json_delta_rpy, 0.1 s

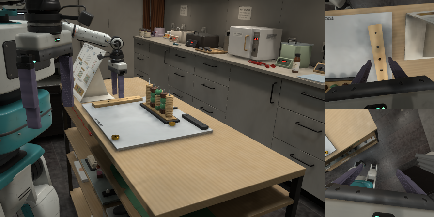R 318 -195 274, 0 0 -100, 0 -100 0, 128. L 173 656 63, 0 0 -100, -68 74 0, 64. Base. Camera 655 -749 493, -16 93 -32, 98 18 3

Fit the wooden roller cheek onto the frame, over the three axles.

{"left": {"position": {"x": -0.1, "y": 0.1, "z": -10.2}}}
